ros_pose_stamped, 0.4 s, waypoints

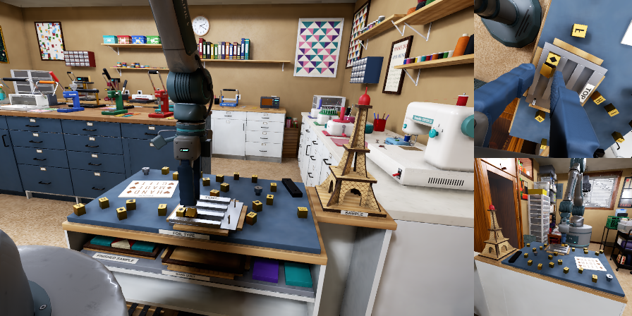R 458 30 81, -3 -1 -100, 94 33 -4, 30. Base. Camera 11 -259 340, 89 35 -30, 38 -92 3
pose: {position: {x: 0.4585, y: 0.0301, z: 0.0812}, orientation: {x: -0.580, y: -0.815, z: 0.015, w: 0.009}}
gripper: {position: 0.0303}
base: {forward: 0.0000, left: 0.0000, turn_left: 0.000}

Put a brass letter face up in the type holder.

pose: {position: {x: 0.4519, y: 0.0266, z: 0.0814}, orientation: {x: -0.253, y: -0.967, z: 0.023, w: 0.003}}
gripper: {position: 0.0325}
base: {forward: 0.0000, left: 0.0001, turn_left: 0.000}
